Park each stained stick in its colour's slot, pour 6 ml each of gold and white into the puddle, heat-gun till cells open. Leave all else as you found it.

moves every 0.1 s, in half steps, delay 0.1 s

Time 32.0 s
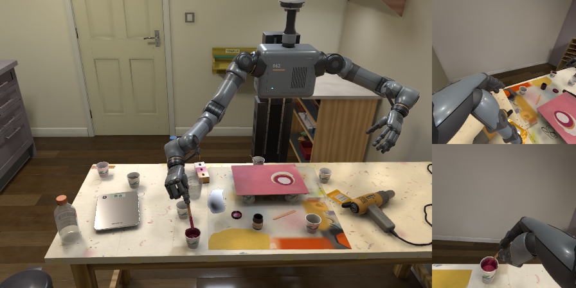C529 R469687499538578450465462415000t515540623i524549624m506544570r487541562e493661626 L653656556439579507511500599096t517513622i529394623m506393625r482393621e707639662

hold
R500498500m500500497r500501497
hold
Rm500500497r500501498
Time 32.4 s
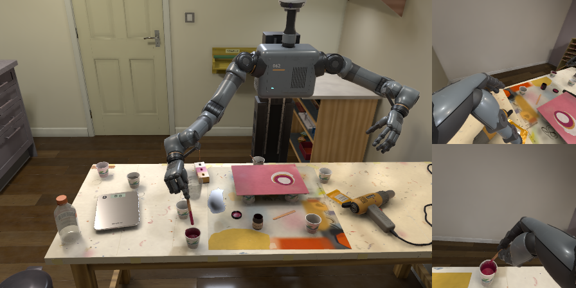C529 R469685500538578450465462415000t515540623i524549624m506544566r487541558e493661627 L653656556439579507511500599096t517513622i529394623m506393625r482393621e707639662

hold
hold
R502492517501492503500
R503484536503484506500
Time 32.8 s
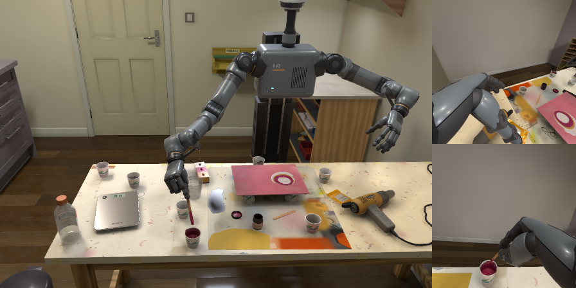C529 R469685500538578450466462414000t515540623i524549624m506544564r487542557e492661628 L653656556439579507511500599096t517513622i529394623m506393625r482393621e707639662

R505476557504478509500
R507468575505470512500
R508466586507466513500
R508468589508464514500t505513495m500501499r500501499
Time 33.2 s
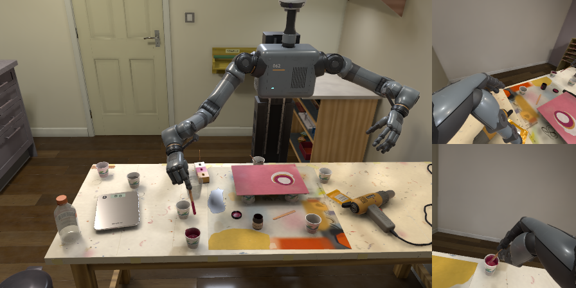C529 R470680514540582460485463409000t515540623i524549624m506544564r487542557e485663639 L653656556439579507511500599096t517513622i529394623m506393625r482393621e707639662

R509476587508464514500
R511480588508462514500
R510486590507462513500
R510488590507464513500
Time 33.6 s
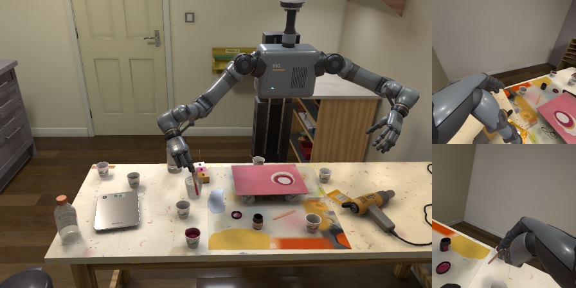C529 R473675533539589475513468406000t515540623i524549624m506545563r486543556e477661650 L653656555439579507511500599096t517513622i529394623m506393625r482393621e707639662

R510494590508464514500
R511498588508462514500
R511500588509462512500
R510502590508464514500
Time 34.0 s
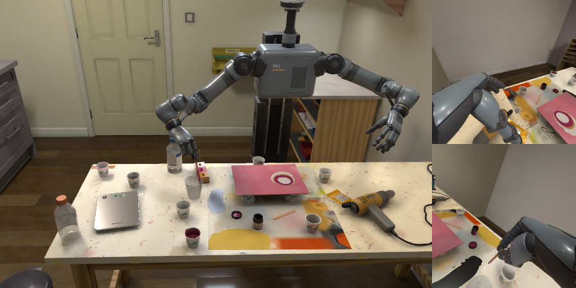C529 R475674553533594489541475412000t515540623i524549624m506545563r486543556e473660660 L653656556439579507511500599096t517513622i529394623m506393625r482393621e707639662

R511506588508464514500
R511510588508464514500t506513496
R510516590508464514500
R511522588509464512500
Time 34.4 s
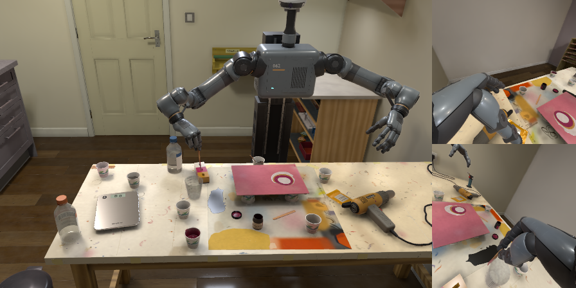C529 R477676572524597502564486425000t516539623i524549624m506545563r486543556e471658670 L653656556439579507511500599096t517513622i529394623m506393625r482393621e707639662

R512526586509464512500
R512528579507468513500
R508526564506474510500
R506518544506482506500
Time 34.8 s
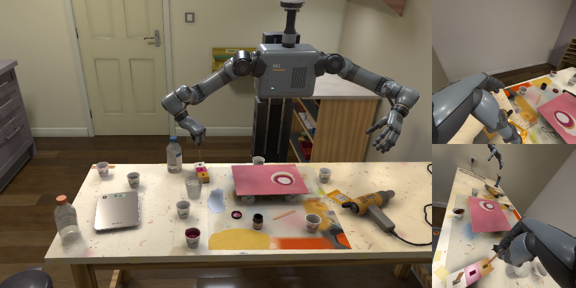C529 R479681590512599511582496442000t516539623i524550625m506545563r486543556e471657680 L653656556439579507511500599096t517513622i529394623m506393625r482393621e707639662

R504508523504490502500
hold
hold
hold
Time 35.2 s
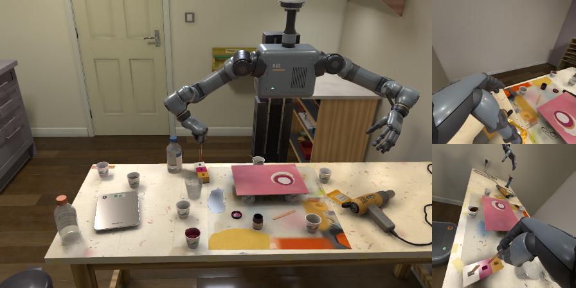C529 R480683594510599514585499447000t516539623i524550625m506545563r486543556e471657681 L653656556439579507511500599096t517513622i529394623m506393625r482393621e707639662

R500514500502498501500
R501530498503494504500
R501534498503494504500
R501532498502494501500
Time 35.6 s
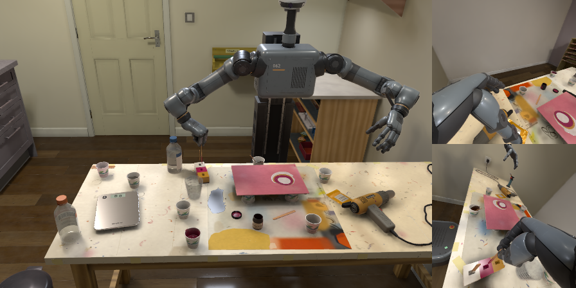C529 R480687594508598516586501450000t516539623i524550625m506545563r486543556e471657680 L653656556439579506511500599096t517513622i529394623m506393625r482393621e707639662

R500526500
R500522500
R500520500
R500520500
